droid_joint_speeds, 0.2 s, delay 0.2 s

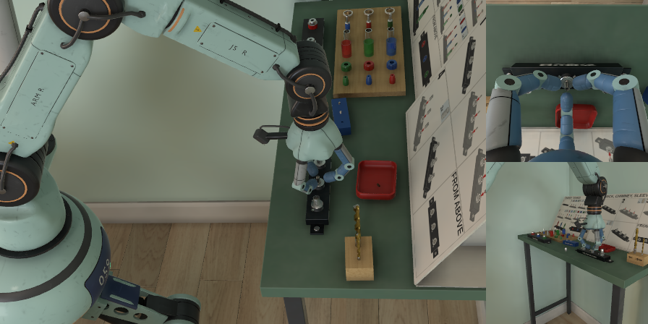R joints -8 22 98 -1 49 -49, 480 66 31, 0 1 -100, 53 85 1, 18, tips 0 -17 132, 15 8 133, -15 8 133. Torso joints 191. Camera 552 -797 958, -16 70 -70, 99 8 -15

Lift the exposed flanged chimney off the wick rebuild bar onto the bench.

[0.00, 0.00, 0.00, 0.00, 0.00, 0.00, 0.94, 0.000, 0.025, 0.005, -0.026, -0.010, -0.001, 0.026, -0.010, -0.001, 0.000]
